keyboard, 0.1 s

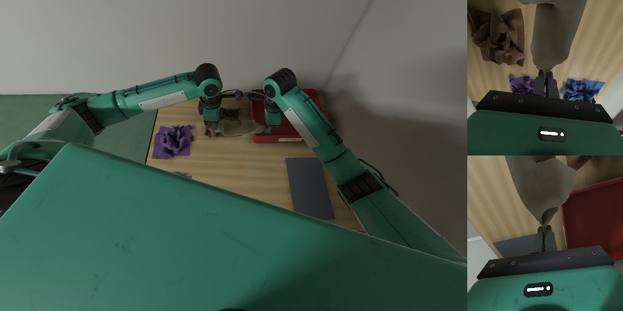R 130 576 418, 0 100 0, 5 0 100, 3. L -73 574 431, 0 100 -1, -5 -1 -100, 4. Base. Head 18 62. Camera 779, 0 89 46, 100 0 0

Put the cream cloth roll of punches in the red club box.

R> x3 L> x1 B 12 -2 1.2
